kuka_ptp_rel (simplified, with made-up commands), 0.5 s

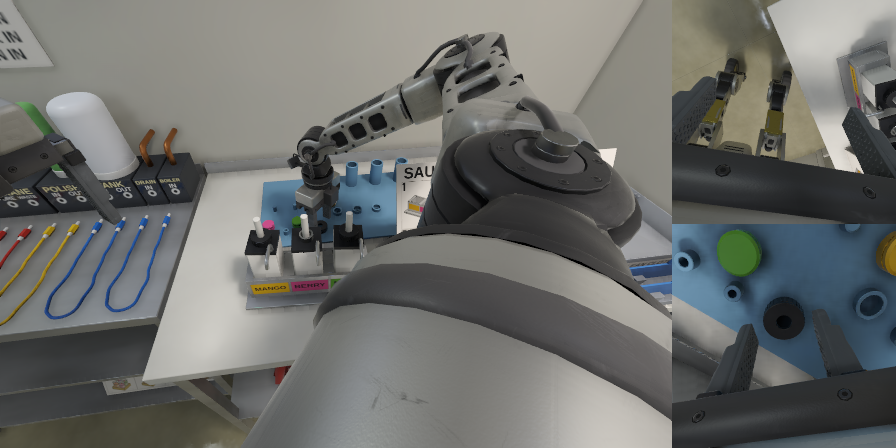R joints 92 80 -125 92 -91 57 15, 357 -483 41, 0 0 -100, -5 -100 0, 48. L joints 117 -1 -99 80 -62 87 -103, 396 -78 335, 0 0 -100, 0 -100 0, 110. Torso joints 462. Base. Head -61 46. Camera 79 -70 536, 34 -61 -72, -87 -49 0

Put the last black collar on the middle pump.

R: PTP_REL {A1 -2.53, A2 -1.72, A3 -0.56, A4 -1.85, A5 0.67, A6 -3.06, A7 -0.18}
L: PTP_REL {A1 0.02, A2 0.03, A3 0.01, A4 0.08, A5 0.00, A6 -0.02, A7 0.05}
